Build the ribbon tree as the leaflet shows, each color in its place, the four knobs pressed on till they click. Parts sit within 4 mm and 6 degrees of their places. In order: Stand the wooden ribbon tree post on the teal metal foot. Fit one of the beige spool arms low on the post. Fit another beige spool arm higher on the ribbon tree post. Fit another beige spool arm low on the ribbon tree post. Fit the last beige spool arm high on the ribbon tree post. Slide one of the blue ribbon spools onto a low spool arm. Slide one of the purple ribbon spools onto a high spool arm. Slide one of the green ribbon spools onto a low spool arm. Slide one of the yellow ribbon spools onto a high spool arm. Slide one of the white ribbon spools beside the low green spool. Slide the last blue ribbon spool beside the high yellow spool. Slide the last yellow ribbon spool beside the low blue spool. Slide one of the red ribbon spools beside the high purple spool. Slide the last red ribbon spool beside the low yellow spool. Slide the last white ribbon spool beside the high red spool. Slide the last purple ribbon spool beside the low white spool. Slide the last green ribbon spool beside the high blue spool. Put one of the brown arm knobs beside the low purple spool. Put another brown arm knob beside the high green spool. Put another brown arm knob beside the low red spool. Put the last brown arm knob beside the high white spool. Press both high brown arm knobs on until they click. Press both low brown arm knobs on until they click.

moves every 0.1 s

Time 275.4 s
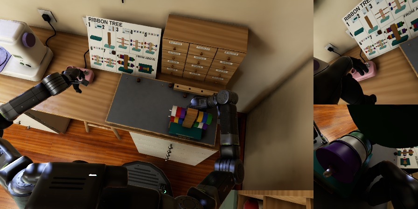C567 R551753346501600506401500513016t515530625i524561627m506562626r490540566l478539560e571712268 L407719370500600500502500400058t515490624i524417625m506417626r490460566l479461559e343678299

Rt500505498i499496498m500499499r500500499l501500499
Rt501511497i499495498m500498498r500500497l501500498
Rt501512497l501500497
Rt501509498r500500497
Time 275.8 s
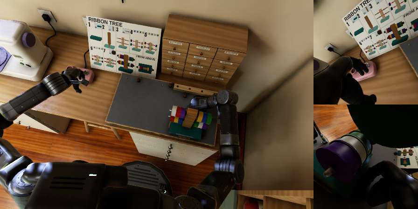C567 R551753346501600506401500513015t515532624i524561626m506562625r490540564l479539558e571712268 L407719370500600500502500400058t515490624i524417625m506417626r490460566l479461559e343678299

Rm500497499r500500497l500500497
Rr500500497
Rr500500497l500500498
Rm500496499r500500497l500501498
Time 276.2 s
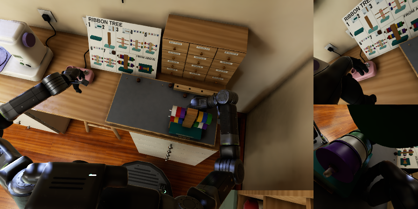C567 R551753346501600506401500513015t515532624i524561626m506562625r490540560l479539555e571712268 L407719370500600500502500400058t515490624i524417625m506417626r490460566l479461559e343678299

Rl500501498
Ri499494498r500501498l500501498
R500497500t501509497l500501498
R500488500m500496498r500501498
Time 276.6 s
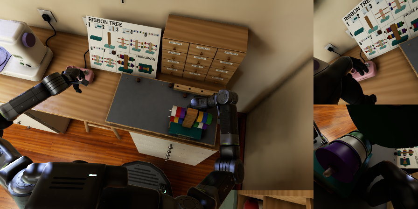C567 R551752346501600506401500513015t515531624i524561626m506562625r491541558l478541552e571712268 L407719370500600500502500400058t515490624i524417625m506417626r490460566l479461559e343678299

R501479500500500501500l500501498
R504477500498503504500r499501499
R507481500496506509500
R510484500495509513500t502510497r499502499
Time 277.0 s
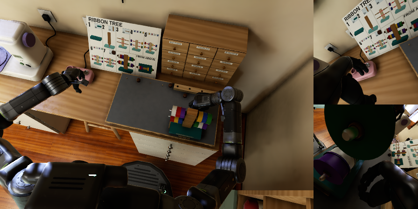C567 R552745346494600503402493518015t515531624i524561626m507562625r490541557l478542551e572710269 L407719370500600500502500400058t515490624i524417625m506417626r490460566l479461559e343678299

R513484500494511516500
R515484500494512517500t502511497i499494498
R515485499495512517500
R515486497495511517500
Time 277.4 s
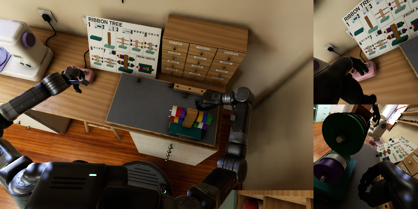C567 R556739346472596499410474534015t516532624i524561626m507562625r490543556l478542551e573709270 L408719370500600500502500400058t515490624i524417625m506417626r490460566l479461559e343678299

R515487495495511517500
R515488494495511517500
R514490493496511517500
R513491492496511518500
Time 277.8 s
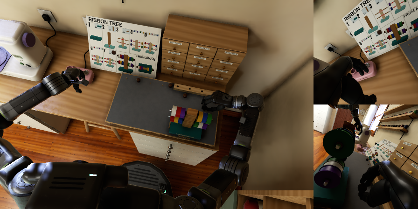C567 R561734344450587499424457548015t516532624i524561626m507562625r490543556l478542551e574709268 L408719370500600500502500400058t515490624i524417625m506417626r490460566l479461559e343678299

R513492491497511518500
R512493489497511518500
R512494488497510518500
R511496486497510519500
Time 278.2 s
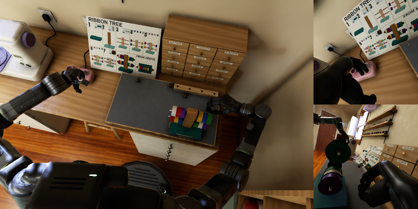C567 R565731340431572504444443560015t516532624i524561626m507562625r490543556l478542551e574712263 L408719370500600500502500400058t515490624i524417625m506417626r490460566l479461559e343678299

R510497485498510519500
R508498484498509519500e498512480
R508499484498509519500
R507501482498508519500
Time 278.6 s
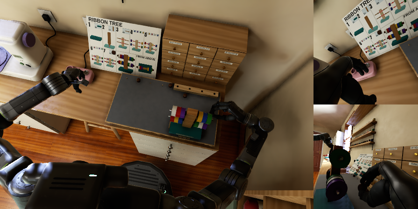C567 R568730335416553512468433567015t516532624i524561626m507562625r490543556l478542551e573717256 L408719370500600500502500400058t515490624i524417625m506417626r490460566l479461559e343678299

R506502481498508519500
R504503480498508520500
R503504480499507520500
R502506479499507520500
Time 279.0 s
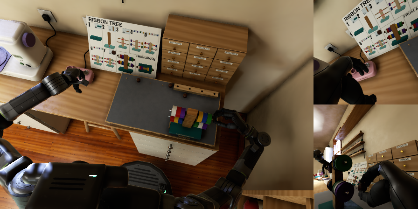C567 R570731328407530520493429570015t516532624i524561626m507562625r490543556l478542551e569723247 L408719369500600500502500400058t515490624i524417625m506417626r490460566l479461559e343678299

R500507479499506520500
R499507480499505519500
R498507482499504518500
R497505487499503514500
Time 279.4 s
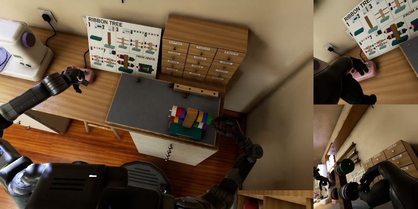C567 R569733321404507527515432571015t516532624i524561626m507562625r490543556l478542551e562729241 L408719369500600500502500400058t515490624i524417625m506417626r490460566l479461559e343678299

R496504491499502511500
R497502495
hold
hold
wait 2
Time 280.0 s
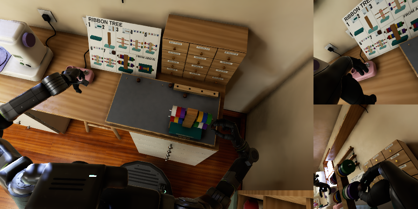C567 R568734319404500528520433572015t516532624i524561626m507562625r490543556l478542551e559732238 L408719369500600500502500400058t515490624i524417625m506417626r490460566l479461559e343678299

hold
R499499501
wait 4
R498500501
R496500501
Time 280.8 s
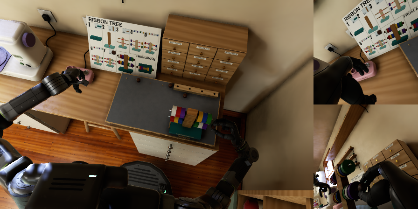C567 R568734319404500528520433572015t516532624i524561626m507562625r490543556l478542551e559732238 L407719369500600500502500400058t515490624i524417625m506417626r490460566l479461559e343678299

R494499501500500501500
R494499501
R494499501
R494499501
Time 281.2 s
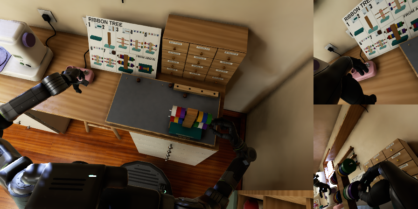C567 R566733320404500528521433572015t516532624i524561626m507562625r490543556l478542551e557733238 L407719369500600500502500400058t515490624i524417625m506417626r490460566l479461559e343678299

R494499501t502510498m499495498
R494499501
R495500501
R496500501
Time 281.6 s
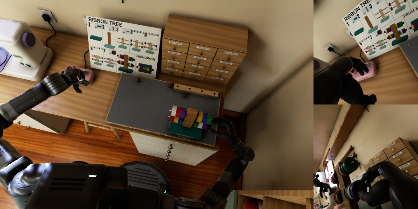C567 R564733320404500528521433572014t516531624i524561626m506561625r490543556l478542551e556733237 L407719369500600500502500400058t515490624i524417625m506417626r490460566l479461559e343678299

hold
hold
hold
Rt501505499i499497499m500498499
Rt500500499i500499500m500499500
